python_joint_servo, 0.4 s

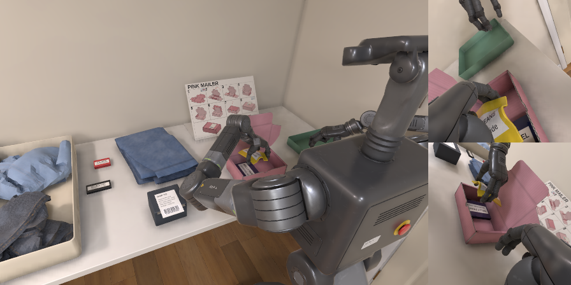R joints 54 93 -68 123 108 -32 -33, 363 -308 154, 12 14 -98, 66 73 18, 60, tips 15 9 124, 24 85 125, 7 84 125, -10 40 66, -21 39 60. L joints 54 14 -52 89 69 -79 -31, 448 -44 112, 0 -1 -100, -5 100 -1, 69, tips 15 -7 124, 24 -93 125, 6 -89 125, -10 -41 60, -21 -40 54. Torso joints 317. Base. Camera -254 503 791, 74 -36 -57, -41 -91 5
right.servo_j([0.942, 1.632, -1.189, 2.145, 1.878, -0.563, -0.573])
right.gripper.move(0.060)
right.move_thumb(0.015, 0.009, 0.124)
right.move_index(0.024, 0.085, 0.125)
right.move_middle(0.007, 0.084, 0.125)
right.move_ring(-0.010, 0.040, 0.066)
right.move_little(-0.021, 0.039, 0.060)
left.servo_j([0.934, 0.248, -0.904, 1.559, 1.209, -1.379, -0.534])
left.gripper.move(0.069)
left.move_thumb(0.015, -0.007, 0.124)
left.move_index(0.024, -0.093, 0.125)
left.move_middle(0.006, -0.089, 0.125)
left.move_ring(-0.010, -0.041, 0.060)
left.move_little(-0.021, -0.040, 0.054)
torso.move(0.317)
base.move(0.000, 0.000, 0.000)

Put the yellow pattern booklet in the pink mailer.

right.servo_j([0.942, 1.631, -1.189, 2.146, 1.877, -0.563, -0.572])
right.move_thumb(0.015, 0.010, 0.124)
right.move_index(0.024, 0.084, 0.125)
left.servo_j([0.855, 0.232, -0.942, 1.457, 1.164, -1.272, -0.641])
left.gripper.move(0.055)
left.move_thumb(0.016, -0.011, 0.124)
left.move_index(0.023, -0.090, 0.126)
left.move_middle(0.007, -0.087, 0.125)
left.move_ring(-0.010, -0.041, 0.063)
left.move_little(-0.021, -0.039, 0.057)
